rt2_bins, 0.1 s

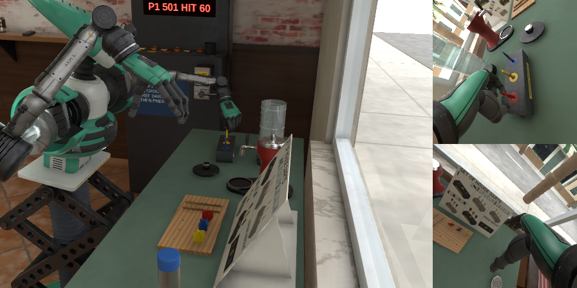R 403 -327 406, 0 0 -100, 100 0 0, 96, tips 15 -12 123, 21 106 124, 4 106 125, -13 107 122, -28 104 102. L 463 512 77, 8 6 -100, -50 86 1, 0, tips 17 -37 105, 19 -53 107, 7 -46 63, -10 -43 56, -22 -42 51. Base. Camera 662 -1153 669, -14 92 -36, 99 16 2

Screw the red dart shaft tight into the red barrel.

0 128 128 128 128 128 128 0 128 128 128 128 128 128 128 128 128 128 128 128 128 128 128 128 127 128 128 128 83 255 128 128 128 128 128 128 128 128 128 128 128 128 128 128 128 128 128 128
